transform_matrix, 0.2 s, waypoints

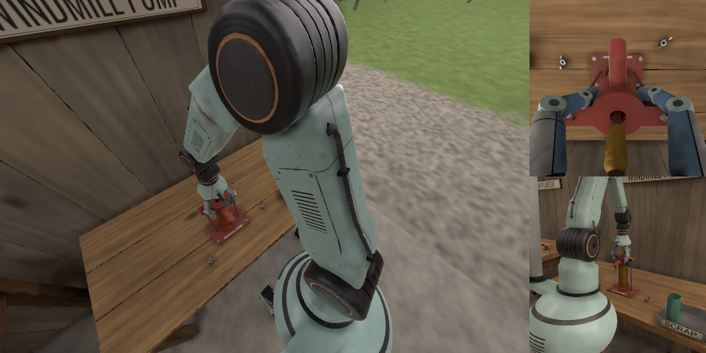R 389 87 212, 0 0 -100, 49 87 0, 62, tips 0 -38 146, 33 20 147, -35 22 147. Base. Camera 29 162 796, 47 -39 -79, -64 -77 0
matrix: -0.869 0.495 0.000 0.389 0.495 0.869 0.003 0.087 0.001 0.003 -1.000 0.212; gripper: 0.062; thumb: 0.000 -0.038 0.146; index: 0.033 0.020 0.147; middle: -0.035 0.022 0.147
base: 0.000 0.000 0.000

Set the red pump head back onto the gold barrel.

matrix: -0.866 0.499 0.005 0.390 0.499 0.866 -0.001 0.084 -0.005 0.002 -1.000 0.212; gripper: 0.048; thumb: 0.000 -0.011 0.137; index: -0.002 0.002 0.130; middle: 0.001 0.002 0.130
